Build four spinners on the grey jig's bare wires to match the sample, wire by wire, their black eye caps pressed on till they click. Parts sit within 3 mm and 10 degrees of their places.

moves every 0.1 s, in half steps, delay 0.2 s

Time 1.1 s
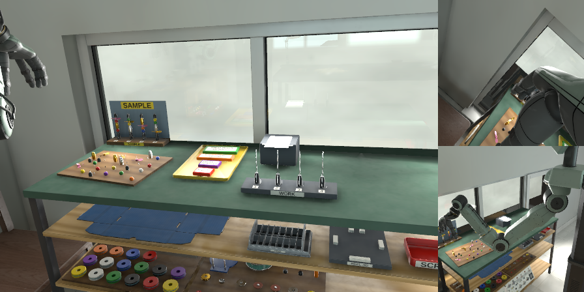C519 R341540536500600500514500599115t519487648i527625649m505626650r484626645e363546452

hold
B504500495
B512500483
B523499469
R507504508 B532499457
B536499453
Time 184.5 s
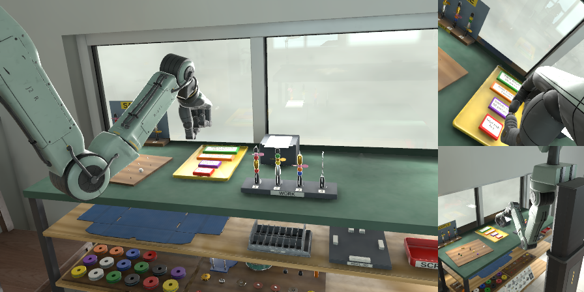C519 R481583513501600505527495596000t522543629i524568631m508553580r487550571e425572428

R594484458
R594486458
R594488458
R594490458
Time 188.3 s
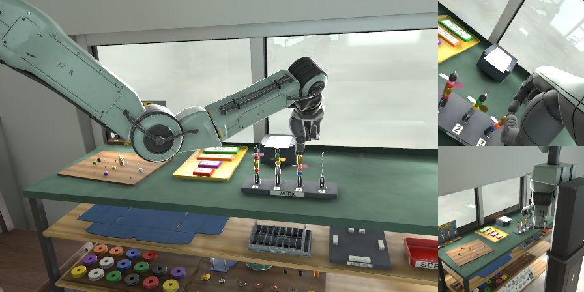C519 R550589482502600505527494596000t522543628i524568631m508554576r487552568e466552424

R500498500
R499496501
Rt501509496i501491495
Rt501508496i501492495
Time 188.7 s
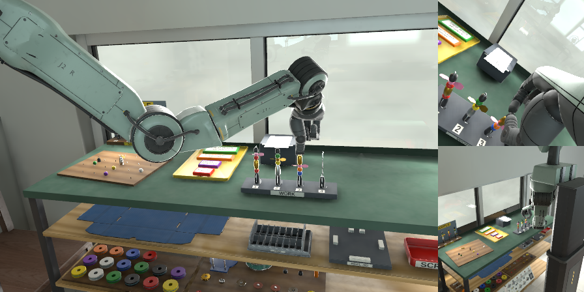C519 R550588482501600505527495596000t522543629i524568631m508554576r487552567e466552424

Rt502509496i502491495
Rt502510495i502490494
Rt501508496i501492495
Rt500503499i500497499
Rt500499500i500501500
hold
Rt500499500i500502500
Rt500498500i500502500
Rt500497500i499504500m500499502r500499502
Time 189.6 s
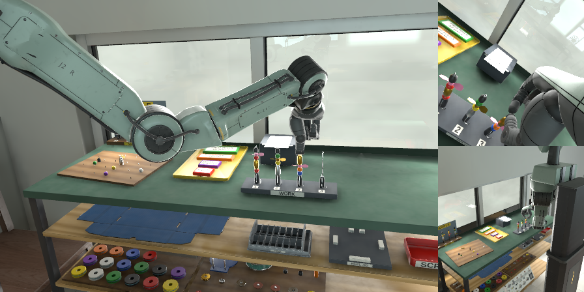C519 R550588482501600505527495596000t522542629i524569631m509554576r487552567e466552424

Rt500496500i499505500m500499507r500498506
Rt500498500i499504500m500498509r500497508
Ri500502499m499499509r500498508
R500496500m499500506r500499506
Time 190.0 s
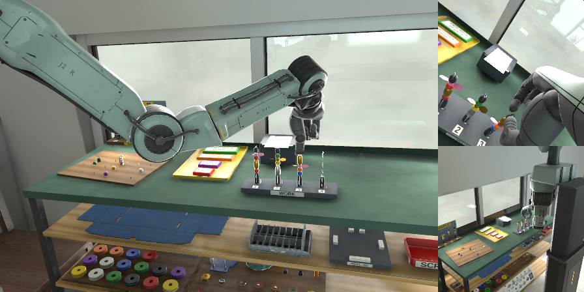C519 R550588482501600505527495596005t522539629i524573631m509553580r487550571e466552424

R500482500m500501504r500500504
R496466501
R480458510500502500500
R461460522500504500500m500500501r500500501
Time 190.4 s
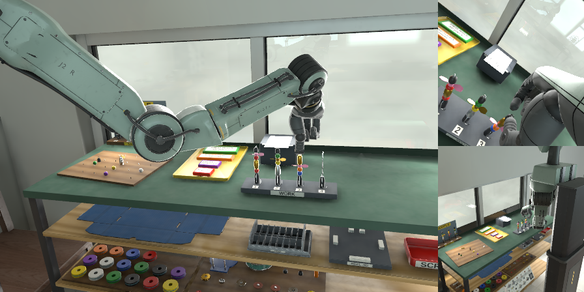C519 R550585482501600505527495596006t522539629i524575631m508552588r487548579e466551425

R436474539500506500500
R418488549500510500500
R408498553499510501500
R408502553500510503500
